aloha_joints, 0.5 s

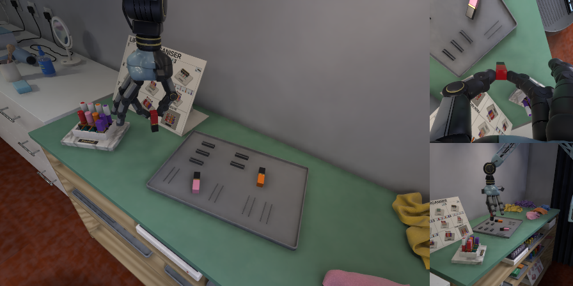R joints 28 43 35 109 146 -45 66, 665 -24 204, -9 -1 -100, -77 63 6, 15, tips 0 -21 175, 30 94 176, 0 18 178, -30 102 174. Torso joints 645. Camera 224 -422 581, 70 30 -65, 45 -89 8
[0.497, 0.744, 0.610, 1.897, 2.542, -0.793, 1.146, 0.10, 0.000, -0.021, 0.175, 0.030, 0.094, 0.176, 0.000, 0.018, 0.178, -0.030, 0.102, 0.174, 0.645]

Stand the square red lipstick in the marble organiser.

[0.315, 0.746, 0.620, 1.909, 2.573, -0.800, 1.565, 0.00, 0.000, -0.012, 0.172, 0.030, 0.094, 0.176, 0.000, 0.004, 0.173, -0.030, 0.101, 0.174, 0.645]
